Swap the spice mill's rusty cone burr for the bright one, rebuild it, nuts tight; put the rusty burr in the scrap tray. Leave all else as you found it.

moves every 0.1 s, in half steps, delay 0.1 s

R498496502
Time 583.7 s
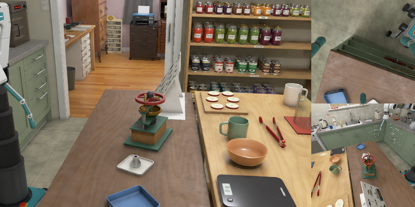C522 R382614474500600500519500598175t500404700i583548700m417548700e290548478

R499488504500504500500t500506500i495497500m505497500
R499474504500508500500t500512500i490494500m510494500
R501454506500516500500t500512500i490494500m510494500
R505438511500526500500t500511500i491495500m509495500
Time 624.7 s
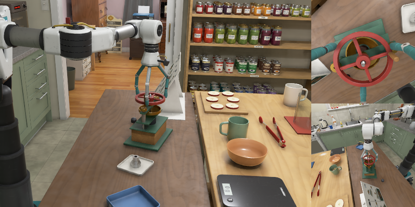C522 R495626586500600500406500465126t500431700i560535700m440535700e433555518

Rt500529499i465480498m536479498
Rm536478498
Ri466479498
R496492501m535477498
R497480503
R497458503
R497432503
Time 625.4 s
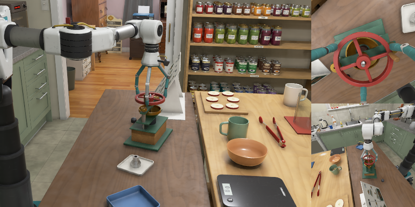C522 R495626586500600500406500465124t500433699i559535700m440536700e433554518

R491420504
R481420506
R459436517
R430460528
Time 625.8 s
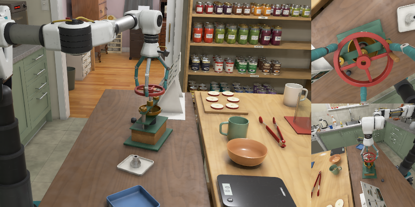C522 R494614587500600500406500465124t500433699i559535700m440536700e433549517

R398484541e492494473
R377502547e494502473
R368524549e495512477
R369552549
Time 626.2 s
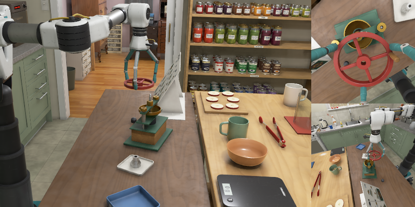C522 R477612593501600500406501465124t500433699i559535700m440536700e432548513

R384578542
R403602535
R422620529
R440634523
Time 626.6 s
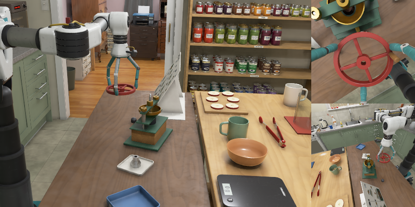C522 R459626600501600499406501465124t500433699i559535700m440536700e432558513

R457640518e491576506
R468644513e487578505
R479636509e485574505
R485624505e485568505
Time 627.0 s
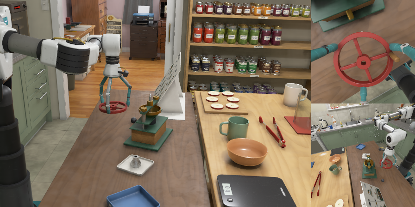C522 R452650603500600499406500465124t500433699i559535700m440536700e430571515

R492598502e490550508
R494568501i466480498m535476498
R497540503
hold
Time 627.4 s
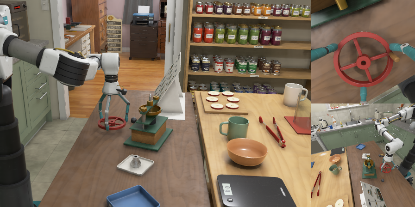C522 R451667603500600499406500465124t500433699i559535700m440536700e428578516

hold
hold
hold
R498504500
R498512500
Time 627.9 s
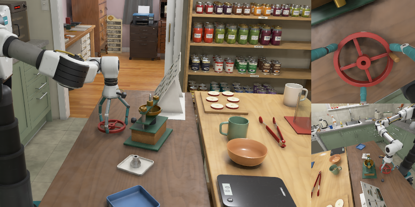C522 R451669603500600500406500465124t500433699i559535700m440535700e428579516

R498516500
R498516502t500520501i474485500m526482500
R498510502t500507501i491495501m509494501
R497506503t500499500i501500500m499500500
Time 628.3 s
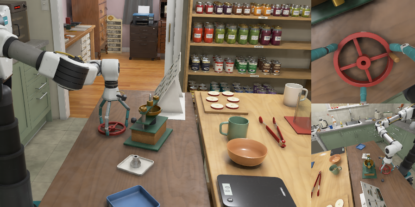C522 R451673603500600500406500465126t500432699i559536700m439536700e428580517

Rt500499500i501501500m499501500
Rt500499500i501501500m499501500
Rt500498500i502501500m499501500
Rt500493500i505502500m496502500
Rt500489500i508504500m492504500
R498498500t500493500i506503500m494503500
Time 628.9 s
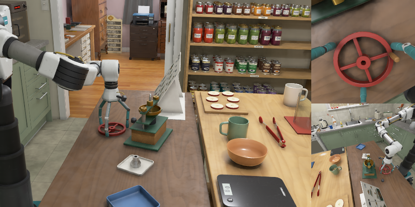C522 R451673603500600500406500465141t500423699i566539700m434539700e428581517

R498496500i503501500m498501500
R498482500
R498460502
R498428502500504500500
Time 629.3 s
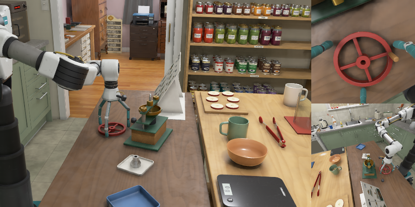C522 R451670603500600500406500465146t500420699i569540700m432540700e428579516

R498402502500508500500t500503500i499499499m501499499
R500392500500520500500t500509500i494496499m506496499
R500396500500530500500t500513500i490494500m510494500
R504404499500540500500t500513500i489494500m511493500
